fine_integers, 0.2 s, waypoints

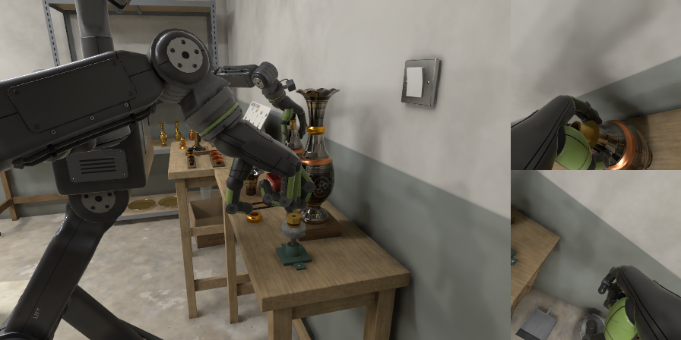R 284 -411 241, 0 0 -100, 99 -16 0, 26, tips 17 18 106, 16 76 108, 6 44 74, -10 40 66, -21 39 59. L 542 210 221, -1 0 -100, -93 -36 0, 40, tips 16 -19 124, 24 -74 125, 6 -75 125, -10 -40 62, -21 -39 56. Base. Camera 178 -793 429, 22 93 -30, 97 -23 -2
28408,-41072,24070,-23962,-20295,-84,2649,1653,1823,10623,1636,7571,10779,615,4373,7419,-960,3996,6565,-2110,3932,5922,54247,20968,22125,25866,-17779,-65,4047,1604,-1923,12416,2379,-7414,12538,591,-7527,12477,-966,-3960,6206,-2056,-3935,5589,0,0,0

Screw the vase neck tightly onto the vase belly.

28459,-41076,24062,-23971,-20292,-60,2631,1646,1808,10621,1639,7576,10776,618,4377,7352,-964,3988,6560,-2129,3934,5875,54132,20988,21394,21499,-22759,-43,2572,1598,-4009,11925,2261,-6265,12342,592,-6353,12183,-966,-3959,5906,-2030,-3942,5471,9,-16,0
